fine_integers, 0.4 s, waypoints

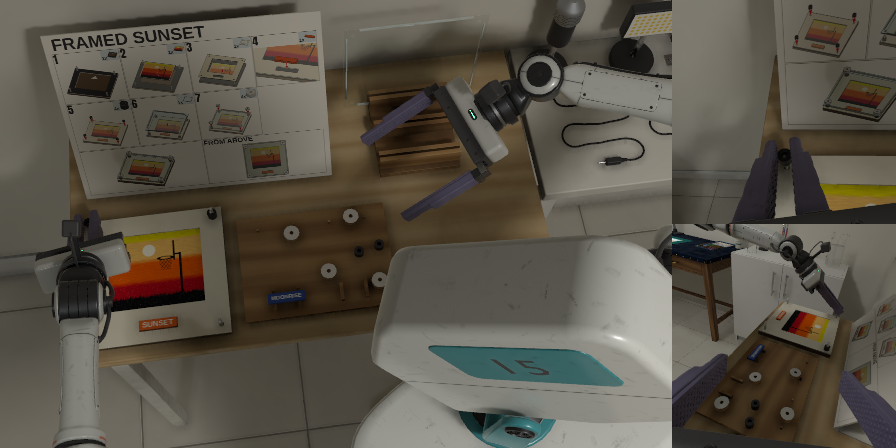R 437 -168 978, 20 88 -44, 98 -22 0, 128. L 714 232 852, 72 -28 -64, -36 -93 0, 15. Base. Camera 41 234 2131, 31 -23 -92, -61 -80 0
43669,-16834,97808,-17334,-13860,-10770,12795,71384,23220,85152,26667,-4938,12505,1459,0,0,0

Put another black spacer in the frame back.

43655,-16791,97840,-17333,-13856,-10768,12795,71370,23234,84056,26677,-4934,12497,1192,-20,-2,-2
